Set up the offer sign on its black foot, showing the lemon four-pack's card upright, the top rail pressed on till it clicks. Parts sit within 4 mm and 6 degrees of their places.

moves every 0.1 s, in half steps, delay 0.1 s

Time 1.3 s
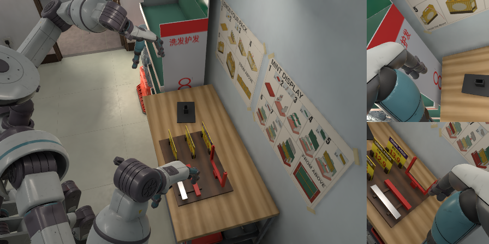C548 R489696348500600500577500564119t521486652i530630654m506630655e430722264 L460674496500600499423499436119t521514652i530370654m506370654e353651549

hold
B500501500
B500504500
B499508500
B499513500
B499517500
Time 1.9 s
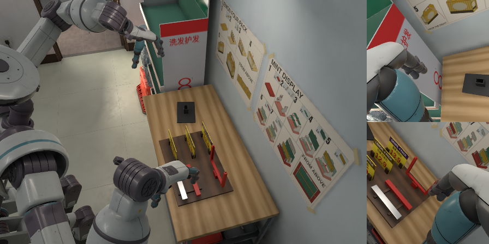C548 R488696349500600500577500564119t521486652i530630654m506630655e429722265 L459674497500600499423499436119t521514652i530370654m506370654e352651550

B498521500
B498524500
B498527500
B498530500
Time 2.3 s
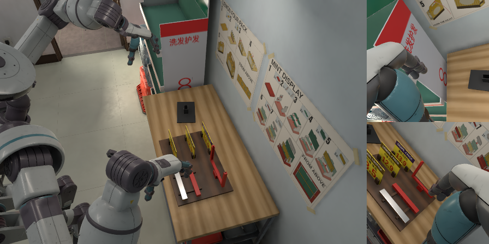C548 R481696356500600500577500564119t521486652i530630654m506630655e421722273 L452674504500600499423499436119t521514652i530370654m506370654e344651558

B497533500
B497536500
B497538500
B497539500
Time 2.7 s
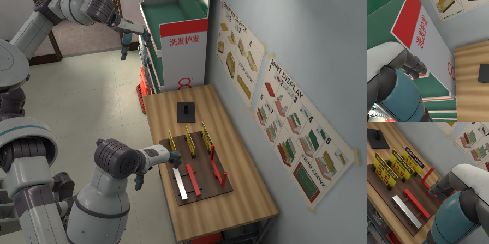C548 R471696366500600500577500564119t521486652i530630654m506630655e411722283 L442674514500600499423499436119t521514652i530370654m506370654e334651569

B497539500
B497539500
B497540500
B497540500
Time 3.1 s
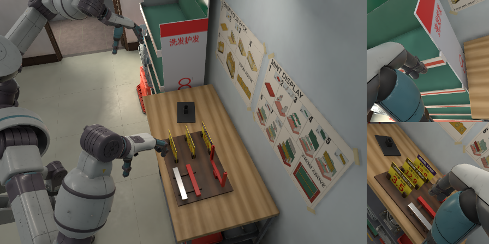C548 R460696379500600500577500564119t521486652i530630654m506630655e399722295 L431674526500600499423499436119t521514652i530370654m506370654e323651581

B497539500
B497537500
B497535500
B497533500
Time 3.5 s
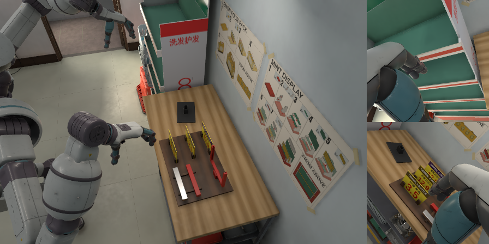C548 R449696390500600499577500564119t521486652i530630654m506630655e388722307 L420674538500600499423499436119t521514652i530370654m506370654e312651592

B498531500
B498528500
B498524500
B498521500
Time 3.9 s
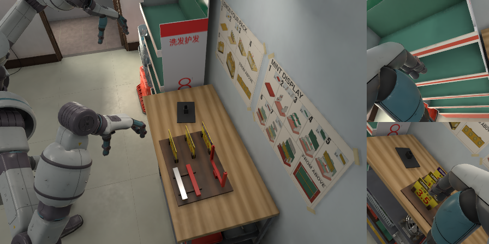C548 R440696399500600499577500564119t521486652i530630654m506630655e380722315 L411674547500600499423499436119t521514652i530370654m506370654e304651601

B499517500
B499513500
B499509500
hold
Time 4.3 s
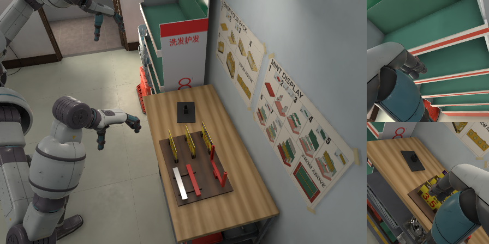C548 R435696404500600499577500564119t521486652i530630654m506630655e376722320 L406674552500600499423499436119t521514652i530370654m506370654e300651605

hold
hold
hold
hold
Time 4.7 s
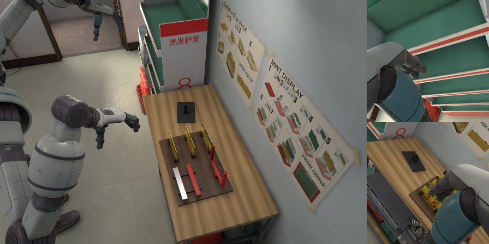C548 R435696404500600500577500564119t521486652i530630654m506630655e376722320 L406674552500600499423499436119t521514652i530370654m506370654e299651605

hold
hold
Ri498500500m500490500
Ri496500500m500463493
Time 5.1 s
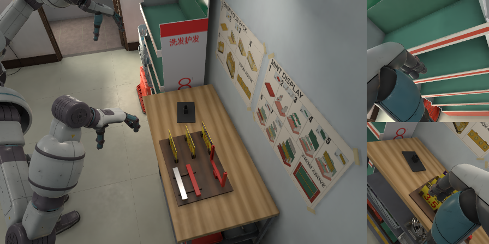C548 R435696404500600500577500564119t521486652i530630654m506630655e376722320 L406674552500600499423499436119t521514652i530370654m506370654e299651605

Ri493500499m501435468
Ri494500499m502439450
Rm504464449
hold
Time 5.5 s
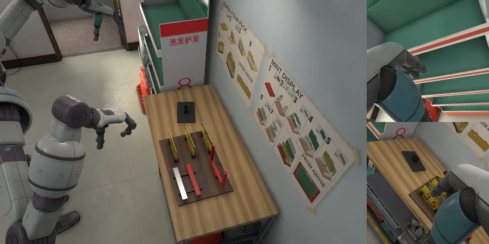C548 R435696404500600500577500564088t521486652i523629653m508560615e376722320 L406674552500600499423499436119t521514652i530370654m506370654e299651605

Rm500498488
Rm500500496
Rm500500498
hold
hold
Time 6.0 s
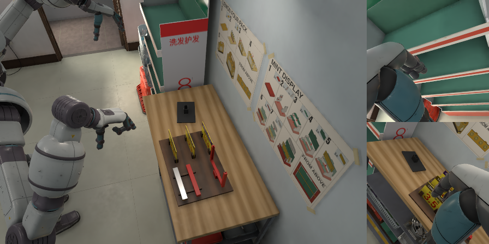C548 R435696404500600500577500564085t521486652i522629653m508554593e376722320 L406674552500600499423499436119t521514652i530370654m506370654e299651605

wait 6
R514506493503502503500t500503501i499490502 L498500499
R530514486506506502500t500506501i499486502 L497500497
R550524477511510506500t500509501i500485501 L495500496
R564530473513512506500t500510500i500488500 L495500493
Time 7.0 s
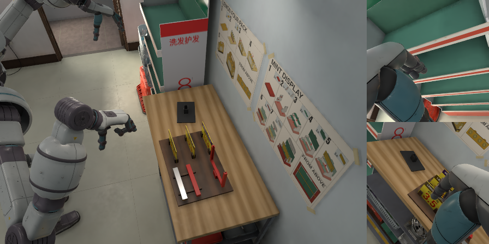C548 R439698403499600502579500562075t522491653i521618655m508554593e375724320 L406674552500600499423499436119t521514652i530370654m506370654e299651605

R574534468515514507500t500510500i500490500 L492500491
R578538466518516507500t500511500i500490500 L491500492
R579538464518516507500t500511500i500489500 L491500492
R578538466518516507500t500511500i500489500 L491500492
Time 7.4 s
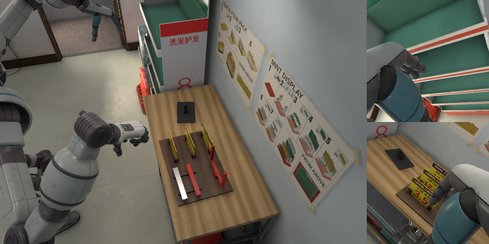C548 R454705396493599515585498553055t522504653i522604654m508554593e373728320 L404674550500600500423500436119t521514652i530370654m506370654e299650605

R578536466516516506500t500511500i500489500e494504498 L491500492
R578538466516518506500t500511500i501489500 L492500494
R578536466516518506500t500511500i501495500 L494500495
R578538466516516506500t500510500i501496500 L494500495
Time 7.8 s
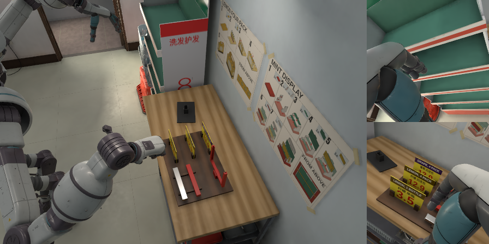C548 R470712390489596528590498543035t522517653i522591654m509554593e373728320 L402674549500600499423500436119t521514652i530370654m506370654e298650605

R575542466516516506500t500510500i500496500 L495502496
R572546466518516507500t500501500 L497500497
R567554470518516507500t501514497i502482496m500500497 L497500497
R560562475516516506500t500501500i500499500m499500500 L497500497
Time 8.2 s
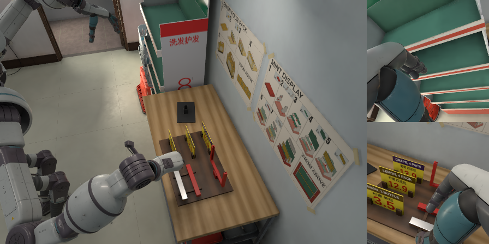C548 R484720384487591539594499534024t521526653i523587655m509554593e374728321 L401674548500600499423500436119t521514652i530370654m506370654e298650605

R546568479515516504500t500502501m500500501e492514501 L497500497
R531566484513514506500t500509499i500495499m500500499 L497500497
R516552490510512503500t499500501i499503501m500500501
R505536497507508501500t500498500 L498500499
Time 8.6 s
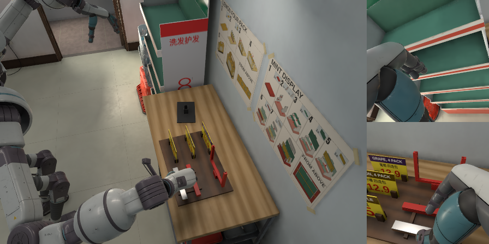C548 R494734380487585551597501523012t522535652i523579653m508554592e373731321 L401674548500600499423500436119t521514652i530370654m506370654e298650605

R501522498 L498500499
R502512501
R502504501 L498500499
Ri500501500
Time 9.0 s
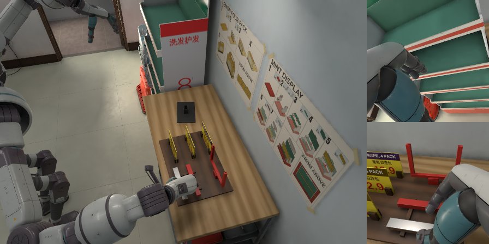C548 R495738380488584553598501521020t522530653i522585655m508554593e372733321 L400674547500600499423499436119t521514652i530370654m506370654e298650605

hold
hold
R497514503
R495526503
R495532503
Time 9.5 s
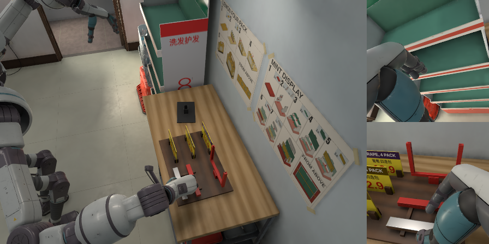C548 R494741380488584553598500521020t522530653i523586655m508554593e371735321 L400674547500600499423499436119t521514652i530370654m506370654e298650605

R499526502
R500518500
R500512500
hold
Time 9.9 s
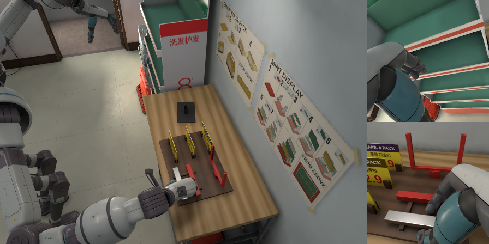C548 R494745380488584553598500521020t522530653i523586655m508554593e370736322 L400674547500600499423499436119t521514652i530370654m506370654e298650605

hold
hold
Rt500503500i501496500
Rt500505500i501494500
hold
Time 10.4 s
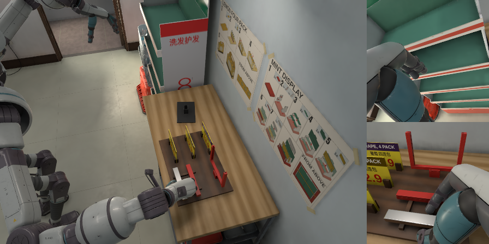C548 R494745380488584553598500521016t522532653i523583655m508554593e370736322 L400674547500600499423499436119t521514652i530370654m506370654e298650605

Rt500504500i500494500
Rt500503500i500494500
Rt499503500i500494500
Rt500504500i501494500
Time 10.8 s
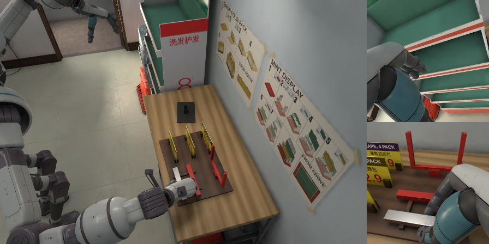C548 R494745380488584553598500521010t522536653i524577655m508554593e370736322 L400674547500600499423499436119t521514652i530370654m506370654e298650605

Rt500506499i501492498m500500499
Rt502522493i504477491m500500496
Rt504537485i507464482
R500488500t505542481i508461479m501500496
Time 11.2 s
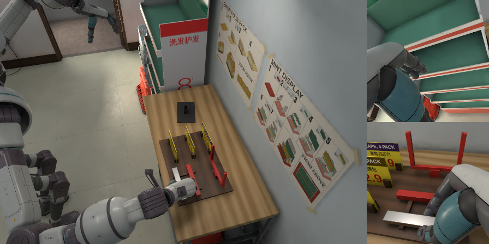C548 R494745380488584553598500521006t521537653i524573655m508554590e370736322 L400674547500600499423499436119t521514652i530370654m506370654e298650605

R500468500498496496500t506543481i508460479m501500496
R500442503492492488500m500500496
R499418504485486480500t507541482m500500496e514472496
R496402507481482476500m500500496e521464497
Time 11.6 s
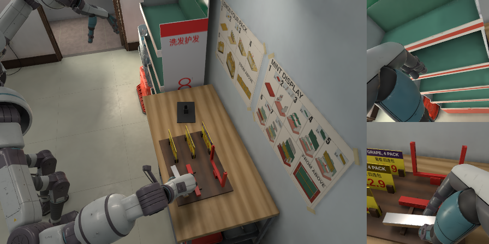C548 R494735380492587548596494526005t520538653i525573655m509555586e372733321 L400674547500600499423499436119t521514652i530370654m506370654e298650605

R495398512479480475500e524464499
R498400522481480473500t508542481m500500496e529464503
R500404531481480473500
R500414547481480473500m500501497
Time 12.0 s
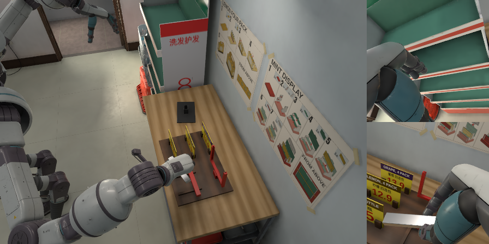C548 R494714384504594534589481541005t520539653i525573655m509555581e378726322 L400674547500600499423499436119t521514652i530370654m506370654e298650605

R499428567481478473500
R501446584481478473500
R503464593481480473500
R502480598481480473500
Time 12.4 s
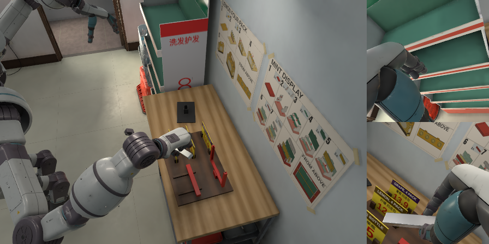C548 R495702399518596522577472557006t520539653i525573655m509556579e384718323 L400674547500600499423499436119t521514652i530370654m506370654e298650605

R501490599481480473500
R501498602482480475500
R501504602482480472500
R501510602482480472500
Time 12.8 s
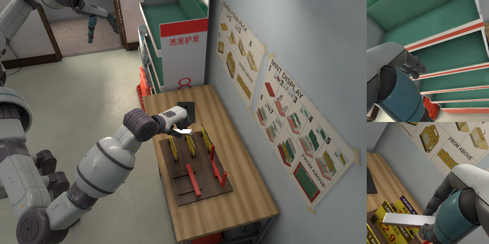C548 R496701418532594513564469570006t520539653i525573655m509556579e388712325 L400674547500600499423499436119t521514652i530370654m506370654e298650605

R501514599482480472500
R501514599482480472500t509542481m500500499
R501516599482478472500
R501520599481478473500
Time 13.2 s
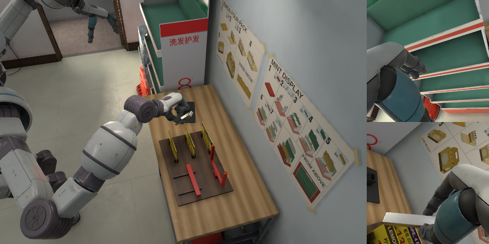C548 R497704438549587505547469583006t521539653i525573655m509556579e394704328 L400674547500600499423499436119t521514652i530370654m506370654e298650605

R502522598481480473500
R502524598482480472500
R501524599482478472500
R502526598481478473500
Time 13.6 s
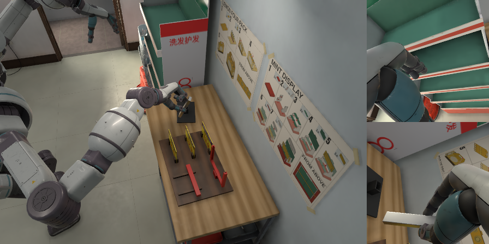C548 R498708461566575501526476594006t521538653i525573655m509556579e404688336 L400674547500600499423499436119t521514652i530370654m506370654e298650605

R502526598483480473500e543446551
R502530595483480473500
R501532592481480473500
R503528581484482476500
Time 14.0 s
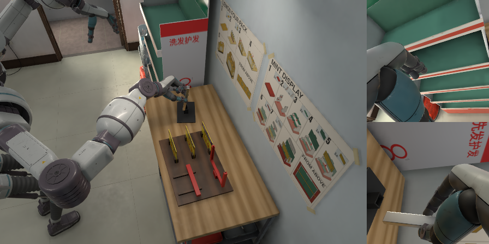C548 R499713478577564502510484598006t521538653i525573655m509556579e411679345 L400674547500600499423499436119t521514652i530370654m506370654e298650605

R501524561488486483500
R502522535493490489500t510542481
R501516514
R502510501500498497500
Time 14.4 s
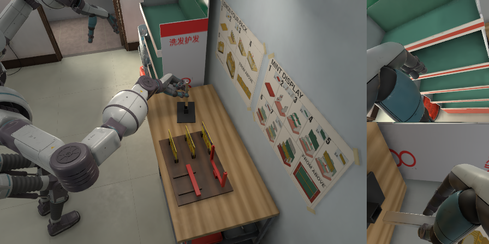C548 R499718490584555505500492600006t523538653i525573655m509556579e417673355 L400674547500600499423499436119t521514652i530370654m506370654e298650605

hold
hold
hold
R500502500t504542481
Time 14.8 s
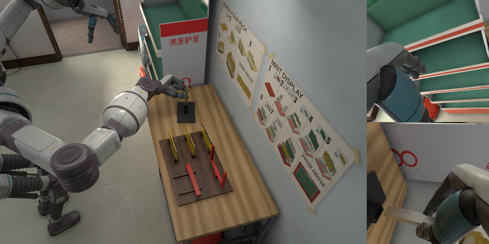C548 R499718490584554505500492600006t526538653i524573655m509556579e417673355 L400674547500600499423499436119t521514652i530370654m506370654e298650605

R500502500497500500500
R497504500493498499500
R496506502491498498500
R496508502491498498500
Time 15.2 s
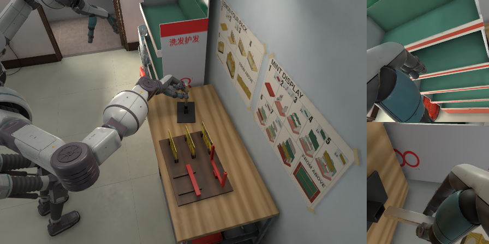C548 R499719490584554504499495600006t525538653i524573655m509556579e418673356 L400674547500600499423499436119t521514652i530370654m506370654e298650605

R499510502491500498500
R499510502491500498500
R499512502
R499510502
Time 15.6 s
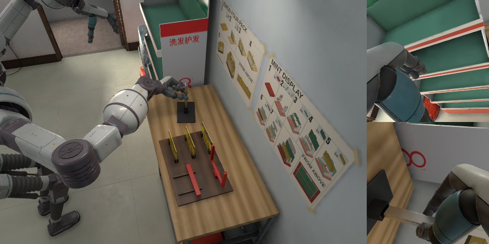C548 R499721490585553501498501600006t525538653i524573655m509556579e418671358 L400674547500600499423499436119t521514652i530370654m506370654e298650605

R498512499
R500510500
R500512500t503542481
R500510500
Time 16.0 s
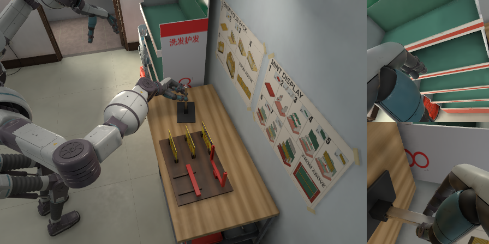C548 R499724490585553501498501600006t525538653i524573655m509556579e419672358 L400674547500600499423499436119t521514652i530370654m506370654e298650605

R500512500
R500510500
R500510500
R500510500
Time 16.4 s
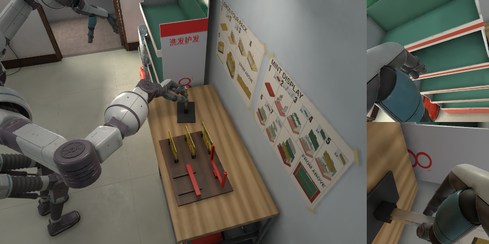C548 R499726490585553501498501600006t524538653i524573655m509556579e419672358 L400674547500600499423499436119t521514652i530370654m506370654e298650605

R500510500
R500510500
R500512500
R500512500
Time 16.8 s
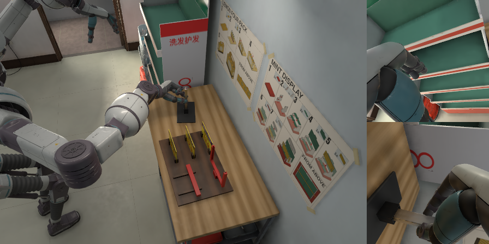C548 R499728490585553501498501600006t524538653i524573655m509556579e419673358 L400674547500600499423499436119t521514652i530370654m506370654e298650605

R500510500
R500510500
hold
hold
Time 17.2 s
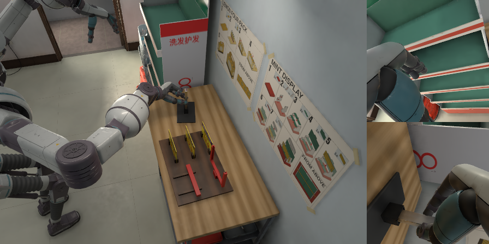C548 R499730490585553501498501600006t524538653i524573655m509556579e419673358 L400674547500600499423499436119t521514652i530370654m506370654e298650605

Rt503542481
hold
Rt502537485i507463482
Rt501518495i503482494
Rt501500500i501500500
R500500500t500499500i500501500
hold
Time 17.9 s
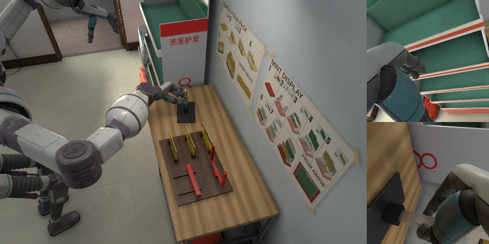C548 R499730490585553501498501600008t524537653i524574655m509556579e419673358 L400674547500600499423499436119t521514652i530370654m506370654e298650605

Rt500500499
Rt501499499i500501499
Rt500496499i499506499m500500502
Rt499492500i499511499
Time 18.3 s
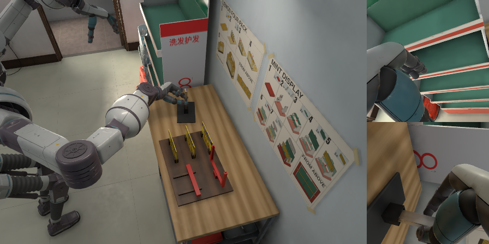C548 R499730490585553501498501600010t524535653i524576655m509556579e419673358 L400674547500600499423499436119t521514652i530370654m506370654e298650605

R487492500t498490501i498512500m500499508
R467480499502502501500t498495501m500500507e491508482
R452462489505510507500m500500507
R446450474511520515500m500500507
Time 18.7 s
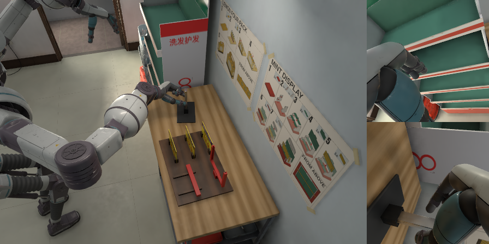C548 R494728490584554501499500600025t522526653i522589654m509555586e418674356 L400674547500600499423499436119t521514652i530370654m506370654e298650605

R460448451516526518500m500500503
R484454429517530520500m500500503
R508464415516530521500m500500502
R525470411518530523500
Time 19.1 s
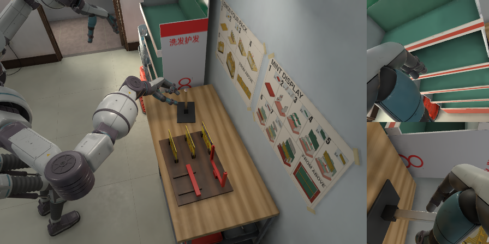C548 R487719480578563493516491598025t522527653i522589654m509555591e413677348 L400674547500600499423499436119t521514652i530370654m506370654e298650605

R535478412518532523500
R539480413516532521500
R540482414515530520500
R543484414515530520500
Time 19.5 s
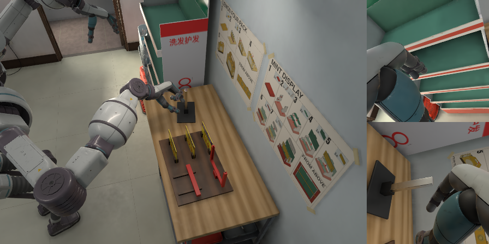C548 R494714460563577486541483590025t522527653i522589654m509555593e405686338 L400674547500600499423499436119t521514652i530370654m506370654e298650605

R545486415516530521500
R548488415516530521500
R549488416515530520500
R549490416515530520500
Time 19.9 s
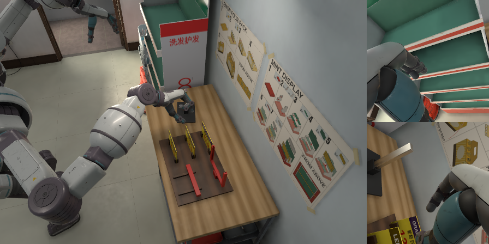C548 R503711442547587484561481577025t522527653i522589654m509555593e402690335 L400674547500600499423500436119t521514652i530370654m506370654e298650605

R551492417516530518500
R552494416516532518500
R552494416515532520500
R553496417516530521500
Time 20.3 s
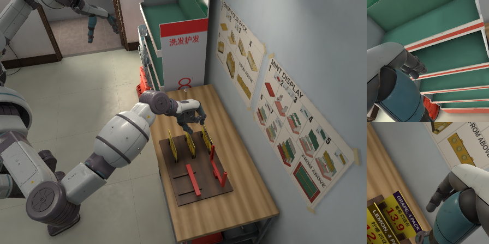C548 R511710426532594486577483561025t522527653i522589654m509555593e402691334 L400674547500600499423500436119t521514652i530370654m506370654e298650605

R553496417515530520500
R553498417515530520500
R555498418516530518500
R554500420514528517500
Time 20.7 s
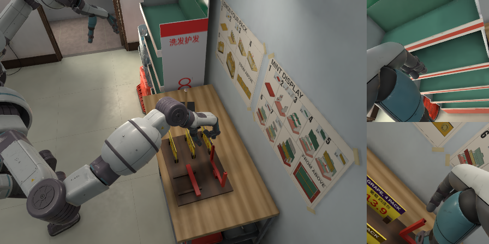C548 R523710407512599493592491539025t522527653i522589654m509555593e403687336 L400674547500600499423500436119t521514652i530370654m506370654e298650605

R546504432511524515500
R534506450508518512500e513488513
R520510470505512507500
R510512488
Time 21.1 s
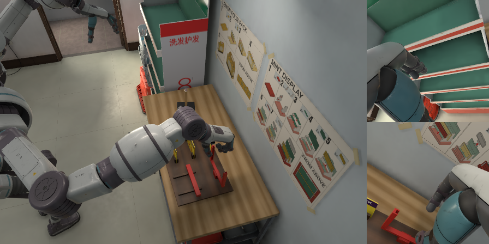C548 R531711395501600501597499524025t522527653i522589654m509555593e406684339 L400674547500600499423500436119t521514652i530370654m506370654e298650605

R504506498
hold
hold
R502520501t499503500i500499500
